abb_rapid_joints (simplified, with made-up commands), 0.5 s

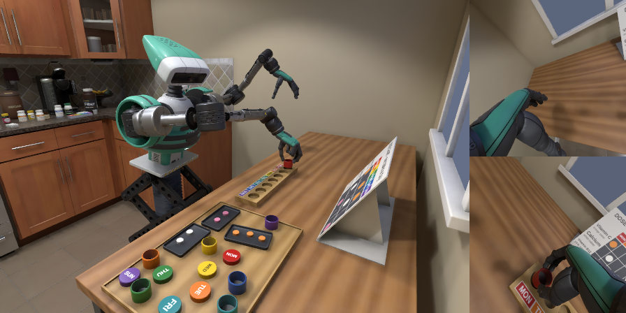R joints 108 -2 -99 78 66 -69 76, 531 173 65, -3 1 -100, 98 21 -2, 33, tips 15 24 124, 23 71 125, 6 71 125, -10 43 56, -22 42 51. L joints 124 85 -71 112 78 -104 45, 431 421 308, 1 0 -100, -91 -42 -1, 96, tips 15 12 123, 21 -106 124, 4 -106 125, -13 -107 122, -28 -104 102. Torso joints 208. Base. Camera 776 -893 464, -41 85 -34, 90 43 0
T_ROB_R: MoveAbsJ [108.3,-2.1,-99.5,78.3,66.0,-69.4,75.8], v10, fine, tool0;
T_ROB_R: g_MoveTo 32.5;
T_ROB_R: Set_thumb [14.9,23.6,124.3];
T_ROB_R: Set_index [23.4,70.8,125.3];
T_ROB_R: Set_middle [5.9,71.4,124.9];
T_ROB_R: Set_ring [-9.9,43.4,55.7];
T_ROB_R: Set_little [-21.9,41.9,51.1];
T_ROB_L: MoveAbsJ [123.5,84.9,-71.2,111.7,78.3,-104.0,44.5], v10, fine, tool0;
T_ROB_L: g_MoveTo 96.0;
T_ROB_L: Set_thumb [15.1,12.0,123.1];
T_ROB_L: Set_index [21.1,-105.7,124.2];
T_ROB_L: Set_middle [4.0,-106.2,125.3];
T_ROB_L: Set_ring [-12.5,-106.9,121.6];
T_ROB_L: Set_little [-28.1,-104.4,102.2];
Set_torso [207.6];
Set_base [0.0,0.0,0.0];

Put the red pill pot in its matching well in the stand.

T_ROB_R: MoveAbsJ [103.3,-1.6,-97.3,78.3,60.8,-70.3,75.6], v40, fine, tool0;
T_ROB_R: g_MoveTo 17.8;
T_ROB_R: Set_thumb [14.9,30.6,123.3];
T_ROB_R: Set_index [23.4,67.3,124.8];
T_ROB_R: Set_middle [5.9,67.9,124.4];
T_ROB_R: Set_ring [-10.0,43.6,55.5];
T_ROB_R: Set_little [-21.4,41.5,51.4];
T_ROB_L: MoveAbsJ [123.5,84.8,-71.3,111.6,78.3,-104.0,44.5], v10, fine, tool0;
